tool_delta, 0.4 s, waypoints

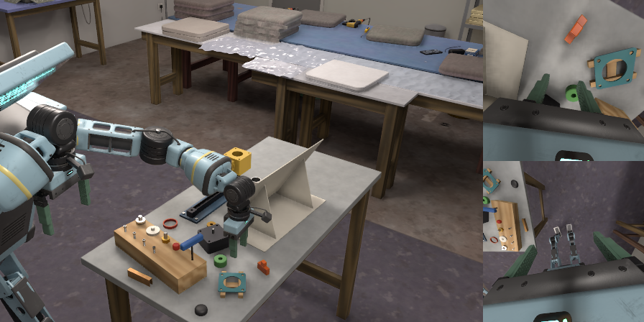R -360 625 890, 0 100 0, -37 0 -93, 110. L 9 986 1235, 0 100 0, -47 0 -88, 53. Base. Camera 1042, 1 48 88, 100 -2 0

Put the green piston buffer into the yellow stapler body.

R500500500 L498502495500500502500 B500500500
